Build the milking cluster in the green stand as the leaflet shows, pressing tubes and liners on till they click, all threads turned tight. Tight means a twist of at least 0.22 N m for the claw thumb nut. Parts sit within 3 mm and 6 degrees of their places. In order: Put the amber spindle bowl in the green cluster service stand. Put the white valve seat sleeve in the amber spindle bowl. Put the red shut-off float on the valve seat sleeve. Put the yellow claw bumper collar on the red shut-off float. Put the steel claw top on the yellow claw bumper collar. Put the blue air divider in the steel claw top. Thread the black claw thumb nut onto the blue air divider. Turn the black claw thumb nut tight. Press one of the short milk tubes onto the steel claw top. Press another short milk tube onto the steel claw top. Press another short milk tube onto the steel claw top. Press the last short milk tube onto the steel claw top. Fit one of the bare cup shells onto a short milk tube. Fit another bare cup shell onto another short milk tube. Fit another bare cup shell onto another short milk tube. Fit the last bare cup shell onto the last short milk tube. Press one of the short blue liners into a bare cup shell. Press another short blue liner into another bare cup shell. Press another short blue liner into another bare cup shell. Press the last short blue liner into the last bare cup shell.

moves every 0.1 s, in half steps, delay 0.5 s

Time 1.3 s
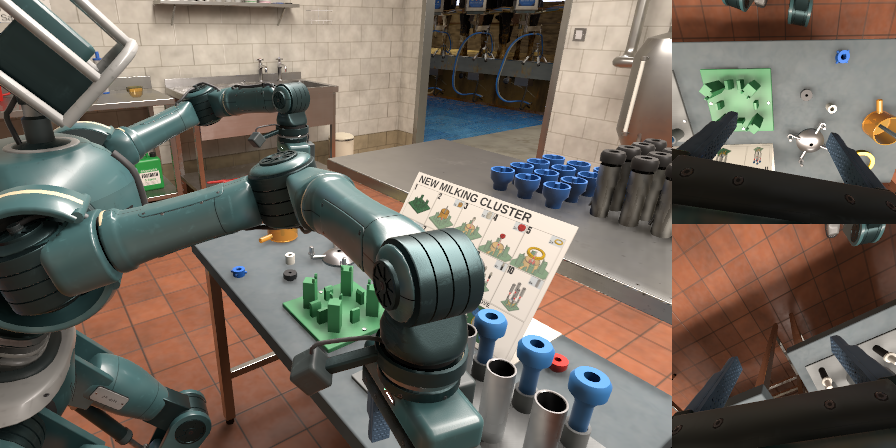C524 R515598318499600500466499594110e485551386 L477592491500600500466500594110e419549536

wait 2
R499500496499500501500
R496502490496498501500
R492504483494496503500
R489504477491494505500e504520499
R487504471487492507500e507528496
R484504465484490507500e507530496
R480502458481486509500e507532493
R478500453480484513500e507536490
R475498450478484515500e507544490
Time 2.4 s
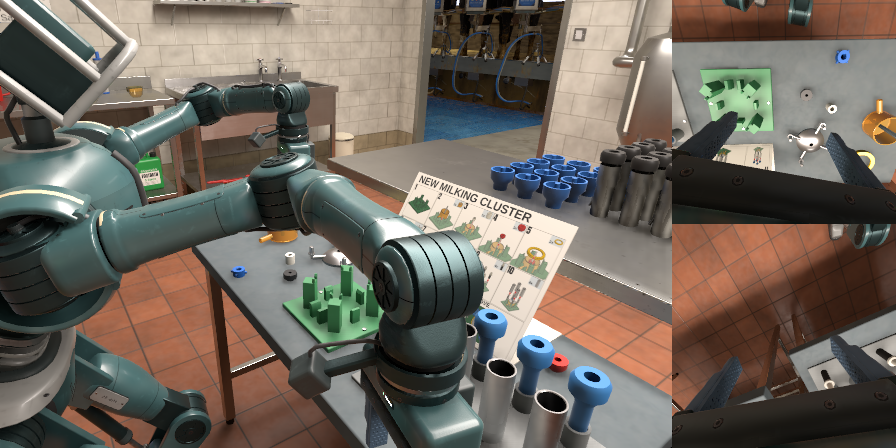C524 R514598317498600498465501594110e485551386 L477592491500600500466500594110e419549536

R472494447475482518500e508548488
R469490444474478522500e505550490
R471486442472476526500e503554486
R470478441469474529500e502558485
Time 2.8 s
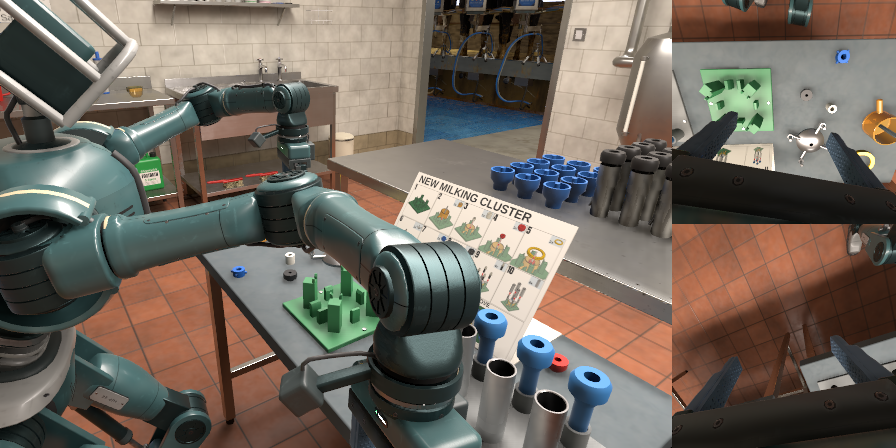C524 R510599308492599485456510589110e487560385 L477593491500600500466500594110e419549536

R470470441468472533500e499566482
R472462447468472538500e495570480
R476454451467470544500e492570477
R480448455467468550500e488572476
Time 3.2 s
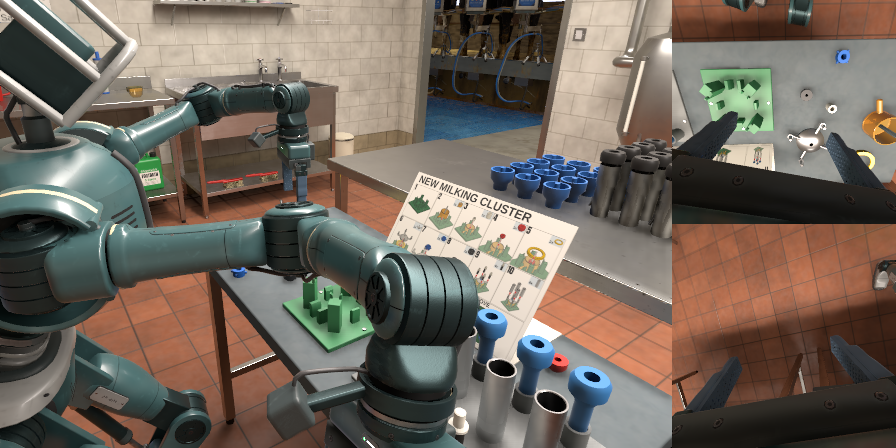C524 R504597297482592466441518579110e488570382 L477593491500600500466500594110e419549536

R486442464466468554500e483578473
R495436474465468560500e477580469
R505430485464470567500e471580466
R513424496462472571500e466578463
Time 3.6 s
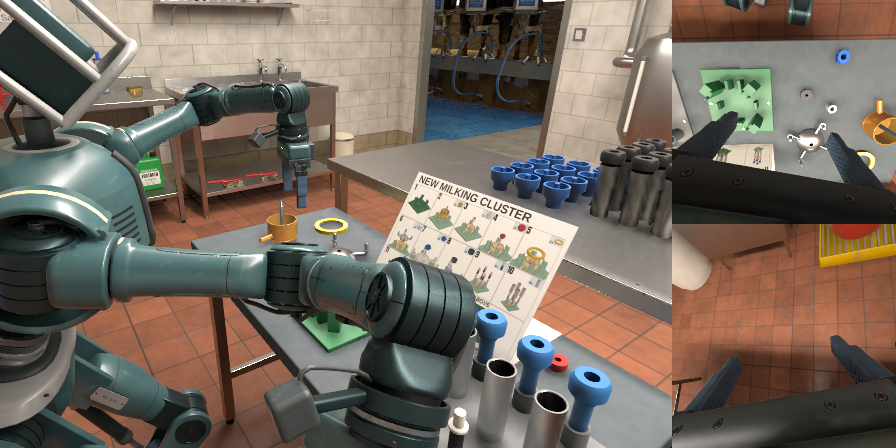C524 R499591287471578445425517564110e488581379 L477592491500600500466500594110e419549536

R522420512461474575500e460576458
R530414529456478579500e454574450
R538408549450484582500e448570442
R547404574445488582500e444562432
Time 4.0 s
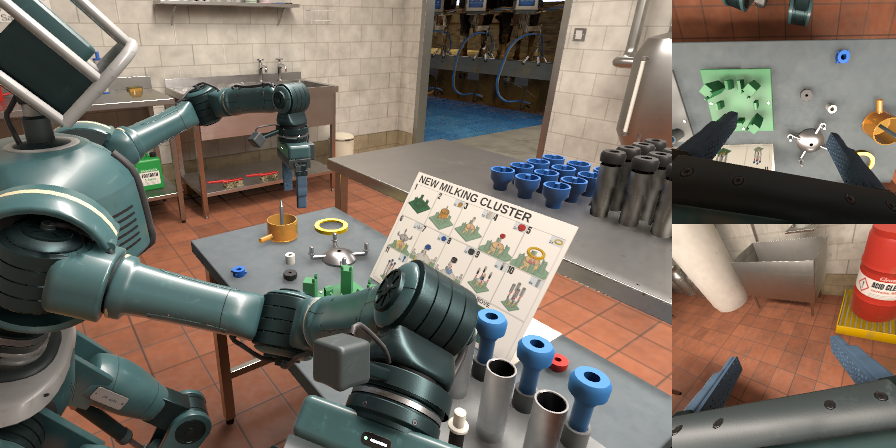C524 R496579279462548421409497542110e484596374 L477592491500600500466500594110e419549536

R552408602436490578500e439552423
R556420631431492575500e436542417
R558442656427494571500e437528411
R559472680423494567500e437514409
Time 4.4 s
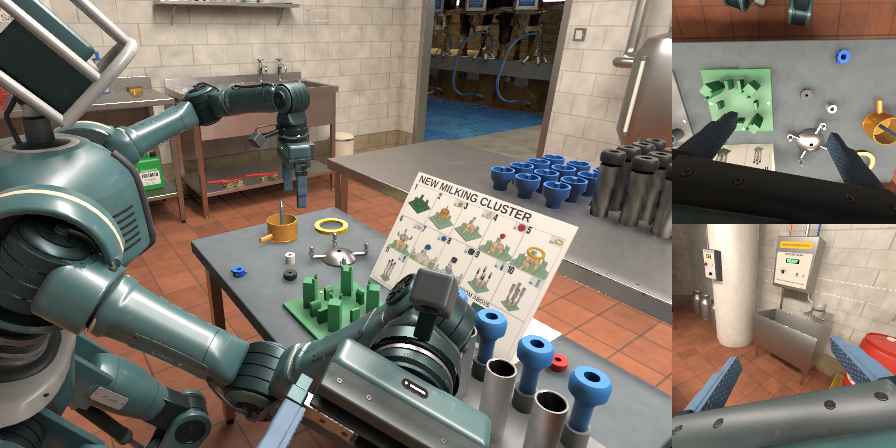C524 R500562281465502406415457531110e476612365 L477592491500600500466500594110e419549536

R553508697419494562500e438502410
R541542708416492557500e442490412
R521568713414488545500e452476416
R494578719411478528500e469460423
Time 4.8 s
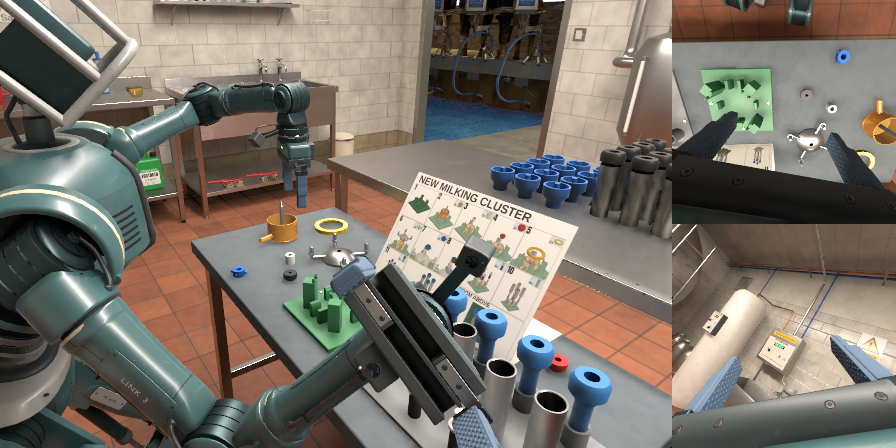C524 R513542306491441420450433555110e460625345 L477593491500600500466500594110e419549536

R461572717409462508500e488446432
R435556700413448491500e509434442
R425546671419440483500e523428454
R429542635426442482500e528428466
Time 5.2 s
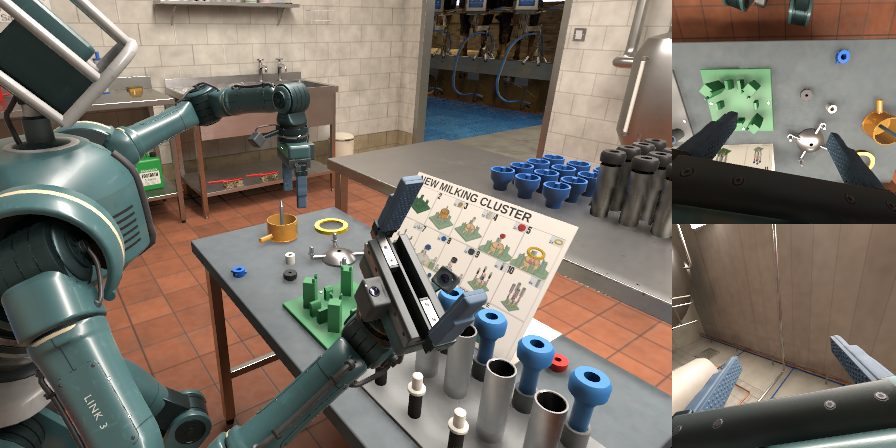C524 R522544343524412459470453583110e451625331 L477593491500600500466500594110e419549536

R441546604430448483500e526434473
R452552580431452491500e525434477
R461558558432460495500e521436478
R469564540435466498500e516440482
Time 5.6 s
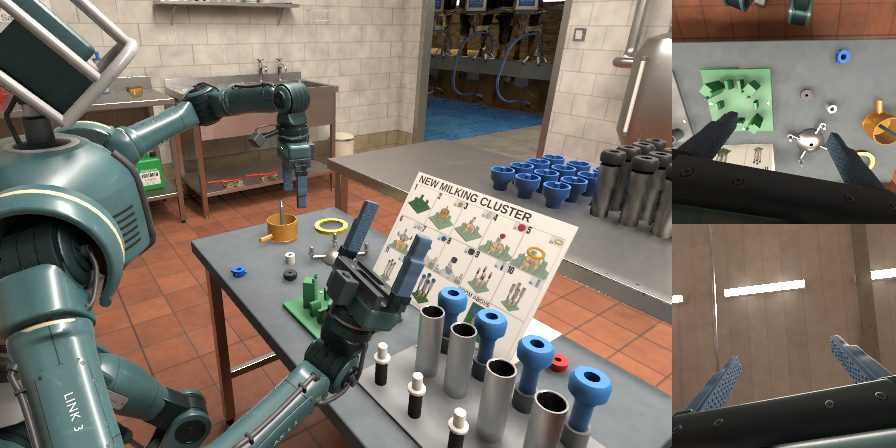C524 R516560387534410526452507587110e447615317 L477593491500600500466500594110e419549536

R475568526438472501500e513448488
R475568518440474504500
R474566510443474507500
R472562505445474508500
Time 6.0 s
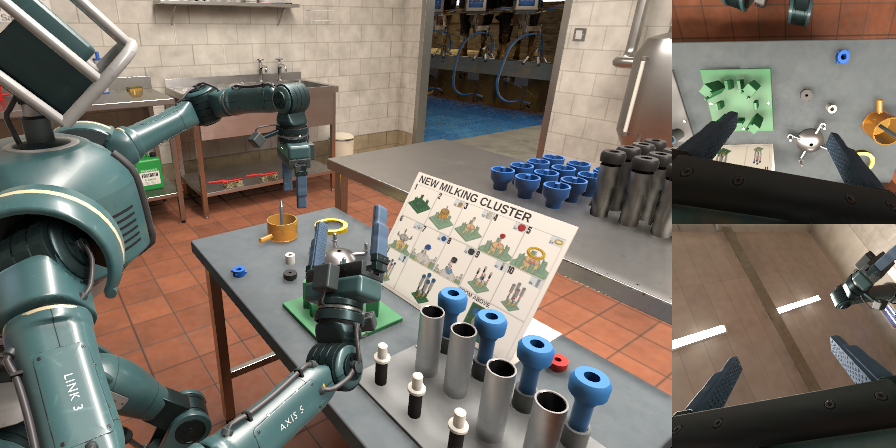C524 R502573412503439580426552542110e453599310 L477593491500600500466500594110e419549536

R467562500446474509500
R465562497444474511500
R468562492443478509500
R475562485440482509500
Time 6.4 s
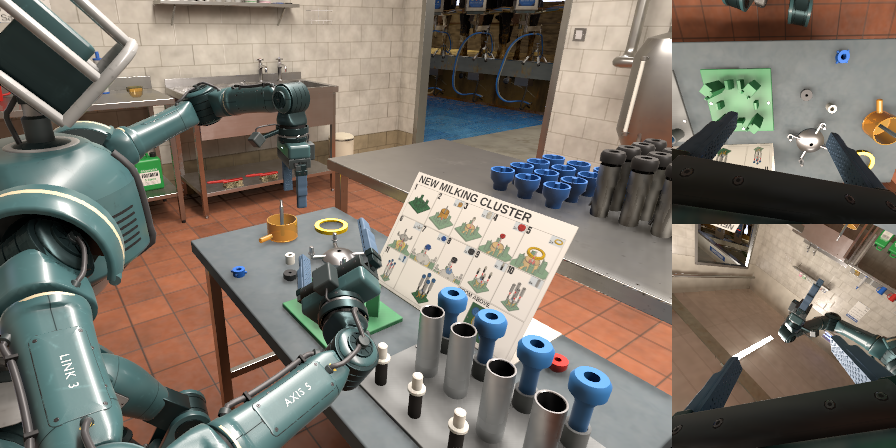C524 R496587418484480597421561500110e456589308 L477592491500600500466500594110e419549536

R484562477439488508500
R495558469439494505500e521476513
R507554463439500502500e519472512
R516550458439506499500e518468511
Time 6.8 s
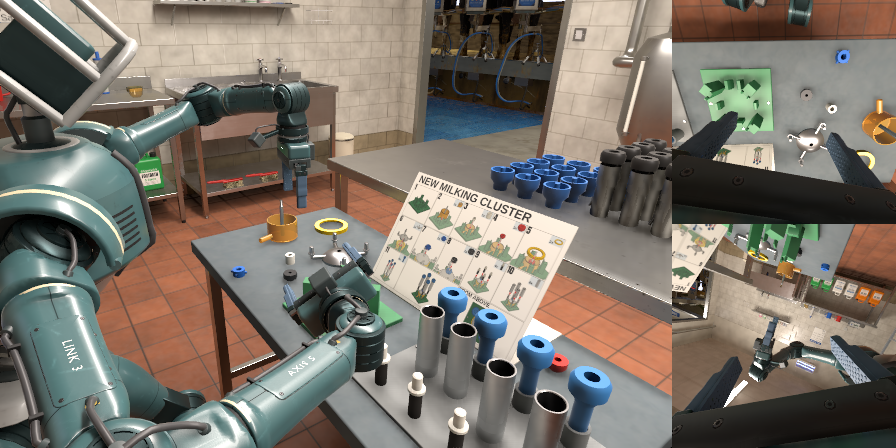C524 R489601417466517593420547462110e459584310 L477593491500600500466500594110e419549536

R523544454441512498500
R530534450444516495500
R534526449448520491500
R537522449452522490500e508472506
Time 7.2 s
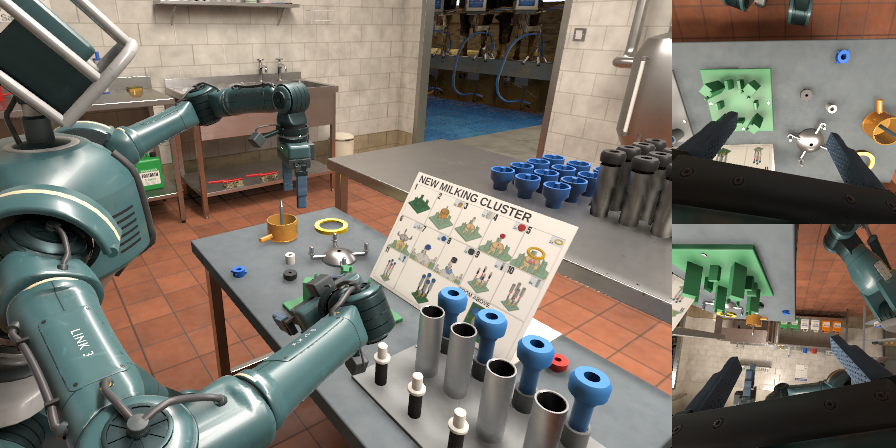C524 R486612412458548577422525442110e462581312 L477593491500600500466500594110e419549536

R540514449457522489500
R543508452461524487500
R540504455464524487500
R537498457468524486500e505478506 Le500500500
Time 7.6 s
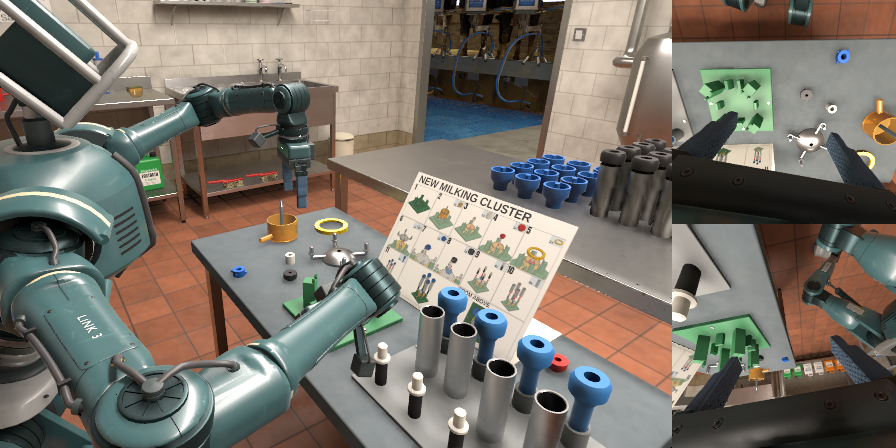C524 R491621402464577552418501443110e466575314 L477592491500600500466500594110e419549536

R532494462472522485500e501478501
R530492464476520486500e501484501
R527494470481516488500e501488501
R523494475483514491500e501490501
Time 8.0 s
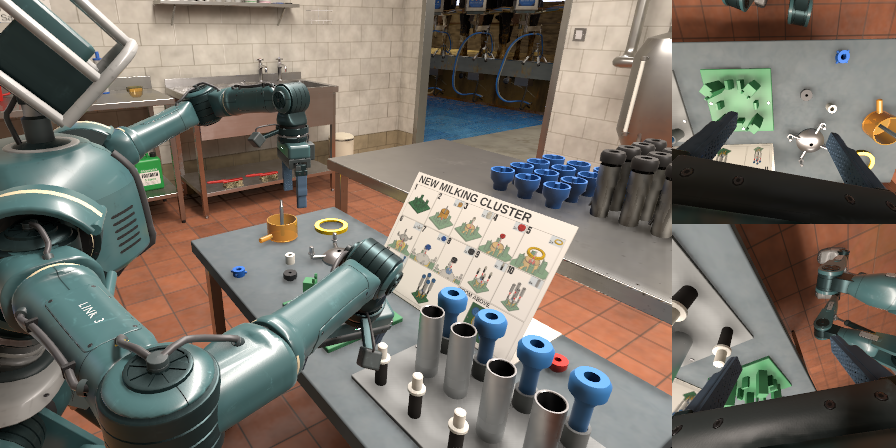C524 R500625392478593529409492459110e467571315 L477593491500600500466500594110e419549536

R519492479486512491500e501492501
R515492484490510493500e500494500
R509496489495506494500e499494499
R503500494
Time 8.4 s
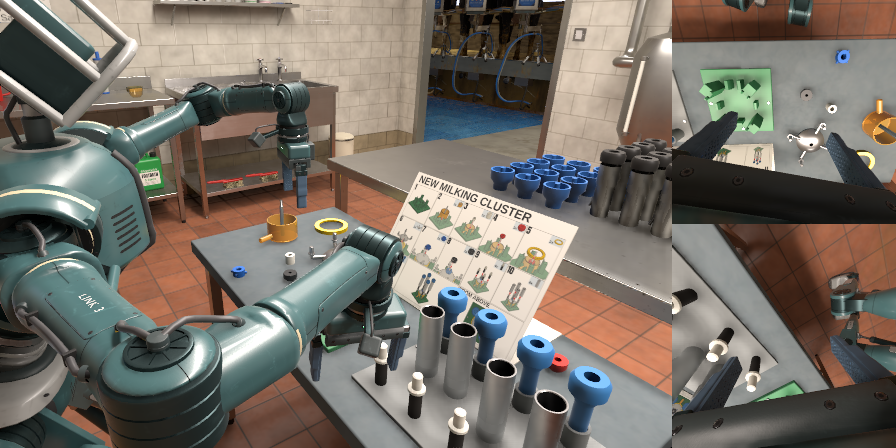C524 R508623382493599509403495477110e468566316 L477592491500600500466500594110e419548536

hold
hold
R500498500
R500494500 L500494500
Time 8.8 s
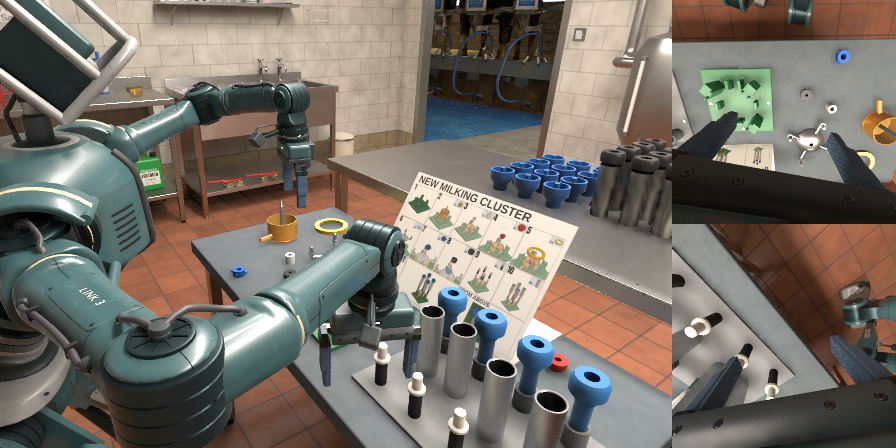C524 R511622378500600501401500486110e468565316 L477592491500600500466500594110e419548537

R500482500e501482501 L500482500e500482500
R500468500e501464501 L500466500e500466500
R500454500e501456501 L500454500e500456500
R500446500e501456501 L500448500e501454499
R500446500e501454501 L500446500e501452499
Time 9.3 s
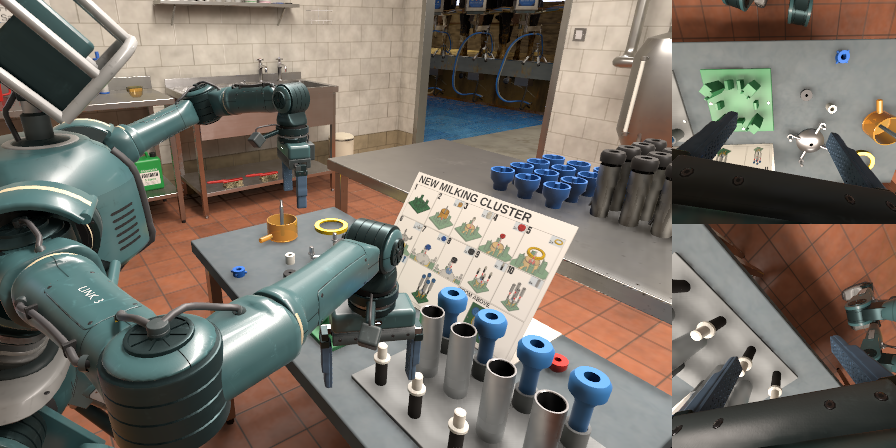C524 R512622378500600500401500486110e468565316 L477593491500600500466500594110e419548537

R500452500e501452501 L500452500e500452500
R500458500e501454501 L500458500e500454500
R500458500e501454501 L500458500e500456500
R500456500e501456501 L500456500e500456500
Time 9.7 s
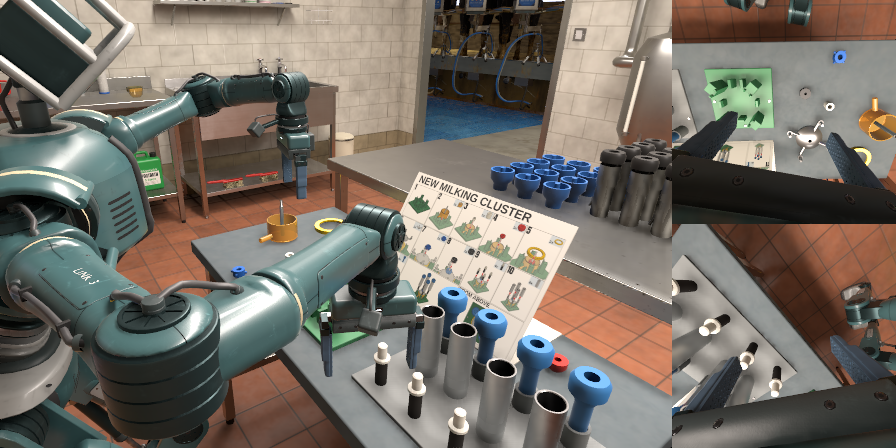C524 R512614378500600500401500486110e468556316 L477585491500600500466500594110e419540536

R500454500e501456501 L500454500e500454500
R500456500e501456501 L500454500e500454500
R500458500e500454500 L500458500e500456500
R500468500e500458500 L500468500e499460501
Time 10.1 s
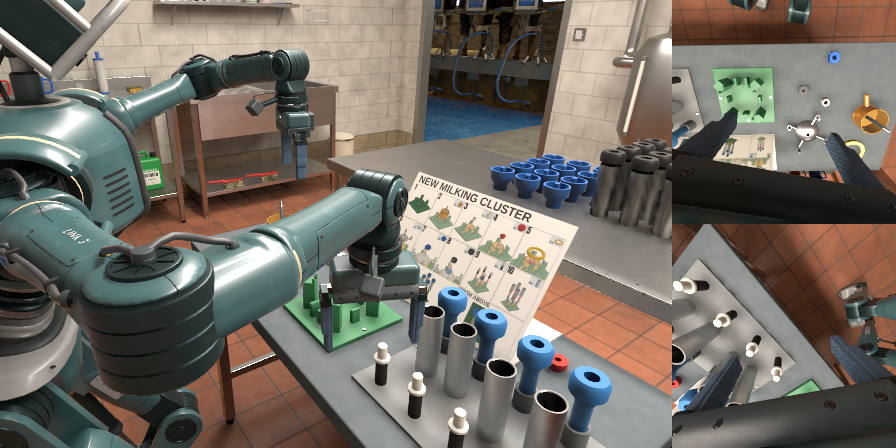C524 R512605378500600500401500486110e468549316 L477575491500600500466500594110e419532536

R500482500e501472501 L500482500e500474503
hold
L500500500
hold
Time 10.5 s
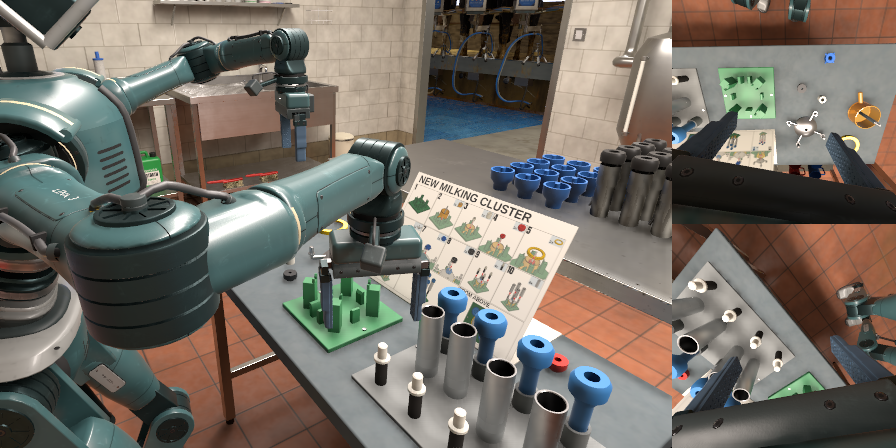C524 R512595378500600500401500486110e468539316 L477566491500600500466500594110e419522536

hold
hold
B503498502
B512494510
